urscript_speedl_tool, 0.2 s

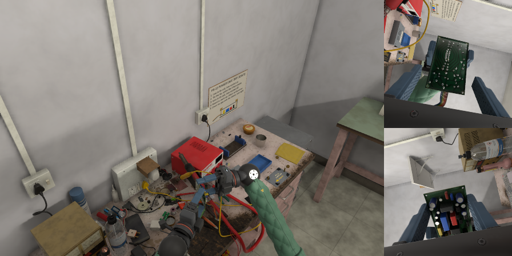R 26 787 704, -94 -1 -34, -1 100 0, 61. L 29 786 646, 43 -1 90, 0 -100 -1, 84. Base. Camera 1095, 0 59 81, 100 0 0

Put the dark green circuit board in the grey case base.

speedl(in_tool([0.000, 0.000, 0.000, 0.00, 0.00, 0.00]), a=5) # right
rq_move(130) # right
speedl(in_tool([0.006, 0.000, -0.097, 0.05, 0.00, 0.04]), a=5) # left
rq_move(60) # left
set_base([0.000, 0.000, 0.00])
